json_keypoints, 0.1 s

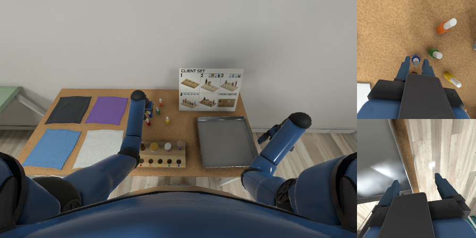R 395 -512 117, 0 0 -100, 0 -100 0, 94. L 637 205 75, 29 -2 -96, -8 -100 0, 35. Base. Head 0 58. Camera 100 0 827, 53 0 -85, 0 -100 0
{"right": {"points": [394.8, -512.1, 236.7, 394.7, -455.1, 116.7, 394.7, -569.1, 116.7]}, "left": {"points": [602.3, 208.2, 189.5, 634.8, 178.2, 74.7, 639.5, 232.6, 74.7]}, "base": [0.0, 0.0, 0.000], "head": [0.000, 1.011]}

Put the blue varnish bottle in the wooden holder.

{"right": {"points": [394.4, -511.9, 236.8, 394.4, -454.9, 116.8, 394.3, -568.9, 116.9]}, "left": {"points": [602.2, 207.2, 181.1, 635.0, 177.1, 66.3, 639.6, 231.6, 66.4]}, "base": [0.0, -0.1, 0.000], "head": [-0.001, 1.011]}
